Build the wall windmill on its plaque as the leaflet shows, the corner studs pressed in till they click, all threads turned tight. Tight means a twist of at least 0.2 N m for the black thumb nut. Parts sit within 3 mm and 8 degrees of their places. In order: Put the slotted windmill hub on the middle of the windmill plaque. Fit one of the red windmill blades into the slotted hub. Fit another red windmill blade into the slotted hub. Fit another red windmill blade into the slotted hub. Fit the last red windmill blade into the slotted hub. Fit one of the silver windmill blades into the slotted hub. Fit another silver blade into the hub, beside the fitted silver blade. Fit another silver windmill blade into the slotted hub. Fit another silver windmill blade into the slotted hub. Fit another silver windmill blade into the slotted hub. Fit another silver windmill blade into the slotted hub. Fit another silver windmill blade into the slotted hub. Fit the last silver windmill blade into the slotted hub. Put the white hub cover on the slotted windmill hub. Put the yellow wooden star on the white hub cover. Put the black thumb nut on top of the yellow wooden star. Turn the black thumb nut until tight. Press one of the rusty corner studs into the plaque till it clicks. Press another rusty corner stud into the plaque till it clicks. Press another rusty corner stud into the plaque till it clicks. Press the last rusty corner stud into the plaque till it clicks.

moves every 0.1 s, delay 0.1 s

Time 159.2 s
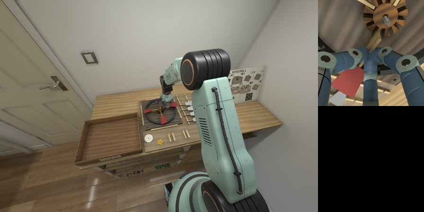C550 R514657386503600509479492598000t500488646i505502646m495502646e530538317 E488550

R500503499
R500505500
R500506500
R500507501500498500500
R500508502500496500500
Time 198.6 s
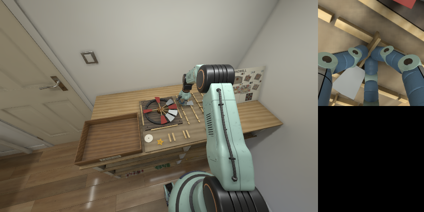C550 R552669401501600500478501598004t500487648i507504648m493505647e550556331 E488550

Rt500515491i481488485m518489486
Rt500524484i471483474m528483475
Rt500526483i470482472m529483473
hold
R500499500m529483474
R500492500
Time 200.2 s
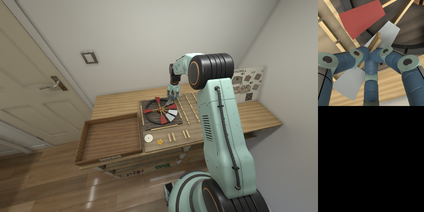C550 R521649396501600500421501561000t500490646i505503646m495503645e534543322 E488550

R456515494500472500500
R474518496499483500500
R490517498500493501500
R498510500
hold
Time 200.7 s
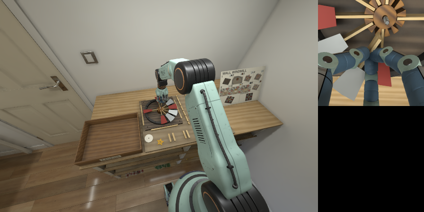C550 R506656394501600500405501530000t500490646i505503646m495503645e527548323 E488550

hold
hold
R502501500500502499500
R504503500501504499500
R503503500
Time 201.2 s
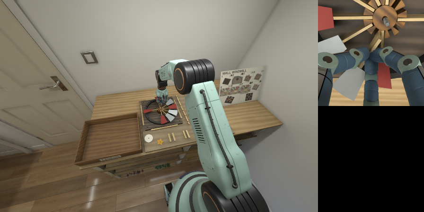C550 R506657394501600501405501531000t500490646i505503646m495503645e527548323 E488550

R501503500
R500505500
R500506500
R499507500500498500500
R498508500500497500500
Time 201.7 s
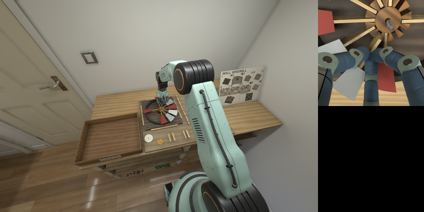C550 R507659394502600501406501534000t500490646i505503646m495503645e527549324 E488550

R498509500500498500500
R499510500
R500507500
hold
hold
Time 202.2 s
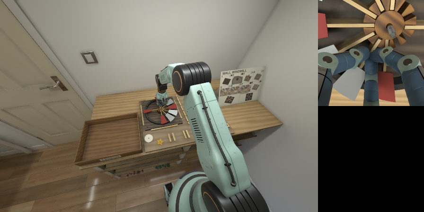C550 R506664394502600501405501531000t500490646i505503646m495503645e526552325 E488550

Rt500508494i486492490m512492491
Rt500490498i504502500m496501501
Rt500491498i503502501
Rt500491497i503502501
Rt500495501i504502502
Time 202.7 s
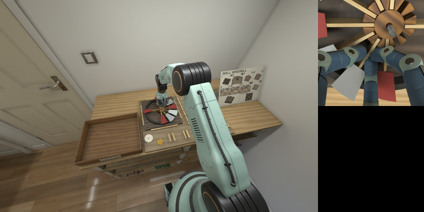C550 R506664394502600501405501531006t500483644i506504646m492504646e526552325 E488550

Rt500500502i505502502m499500501
Rt500504504i507503503
Rt500508503i508503503m498500501
Rt500506502i509504503
Rt500500501i509503503
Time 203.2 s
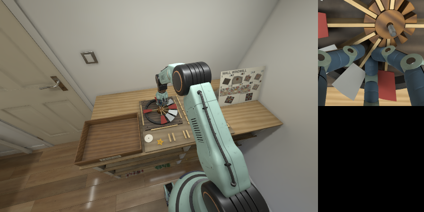C550 R506663394502600501405501531008t500484647i508505646m492506647e526552325 E488550

Rt500496499i509503503m497498500
Ri509503504m497497500
Ri509502504m496496500
R499497499i508502504m496496500
R499492499m496495500
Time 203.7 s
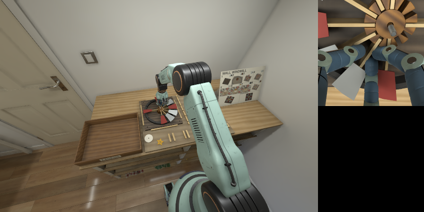C550 R506663394501600501405501531009t500483646i509505647m492505647e526552325 E488550

R500485500i506502503
R501480500i502500500m501499499
R508475498500502500500t500499500i496499497m503502499
R517473496500505500500i494498497m503503500
R533481492500511500500m502503500
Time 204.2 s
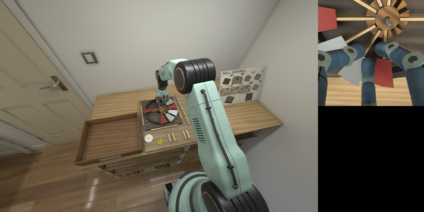C550 R508655394502600502405501532013t500483646i513506649m489502646e528546322 E488550

R548493488500516500500
R556499486500518500500t500499500m501501500
R556500485499518500500
R556500485499518500500i499500500
R556500486500518500500
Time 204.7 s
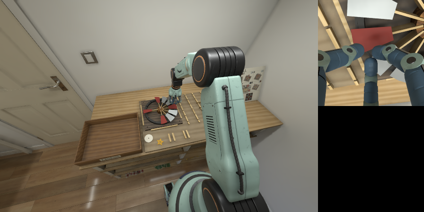C550 R532650387501600501418500557010t500481646i509505647m491505646e540536317 E488550

R556500486500517500500
R556500485499517500500
R556500486499518499500
R556500486500519499500
R555500486500518500500
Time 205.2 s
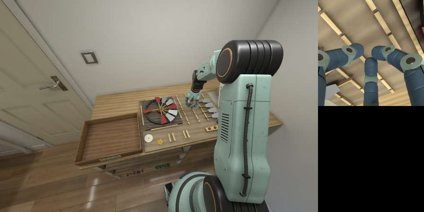C550 R566650379501600500444500583010t500481646i509505647m491505646e557531312 E488550

R555500485499517500500
R554502486499517499500
R552507487500517499500
R541521490500513499500
R527534493500508500500
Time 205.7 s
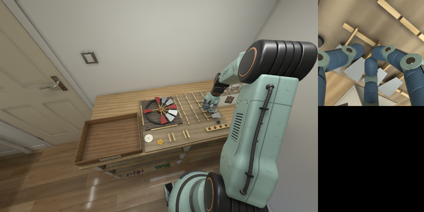C550 R592651371501600500471500596010t500481646i509505647m491505646e569531310 E488550

R513531497500504500500
R504522499
R500510500
hold
hold
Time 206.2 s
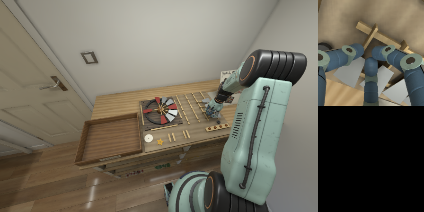C550 R600664369501600500478500598010t500481646i509505647m491505646e575538315 E488550

R499505499500500499500
R499511498
R500513499
R500511500
R500507500
